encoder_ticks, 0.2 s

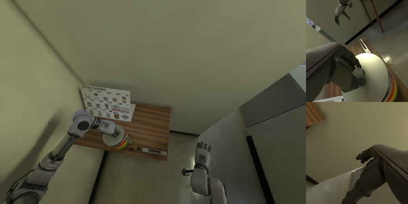R joints -29 12 132 159 54 -170, 362 -268 156, 25 -40 -88, 96 2 27, 96, tips 15 -12 123, 26 105 124, 5 106 125, -16 106 122, -40 102 103. L joints -6 45 122 79 -89 -59, 351 311 206, 0 2 -100, -5 100 2, 24, tips 16 -27 124, 22 -65 125, 5 -66 125, -12 -43 56, -28 -40 51. Torso joints 587. Base. Head 12 58. Camera 228 14 886, 53 11 -84, 21 -98 0
1723,2189,3548,3861,2657,112,96,15,-12,123,26,105,124,5,106,125,-16,106,122,-40,102,103,1979,2565,3442,2952,1037,1374,24,16,-27,124,22,-65,125,5,-66,125,-12,-43,56,-28,-40,51,587,0,0,2048,2183,2702

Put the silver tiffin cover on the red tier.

1723,2191,3548,3862,2657,113,96,15,-12,123,26,105,124,5,106,125,-16,106,122,-40,102,103,1976,2526,3417,2916,1024,1343,9,19,-54,114,21,-51,121,5,-53,120,-12,-43,56,-28,-41,51,587,0,0,2048,2183,2702
